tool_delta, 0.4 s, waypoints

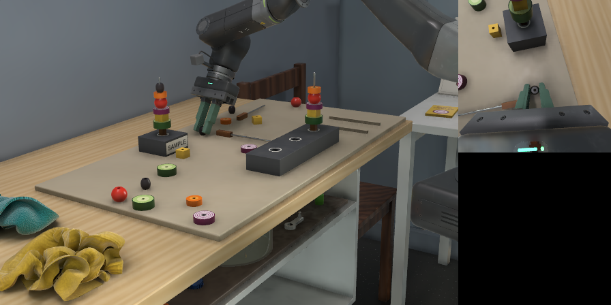R -77 431 1527, -34 87 -37, -74 -1 67, 19. Base. Camera 461, -1 31 95, 100 3 0

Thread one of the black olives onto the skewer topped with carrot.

R507498486501500499499 B500500500
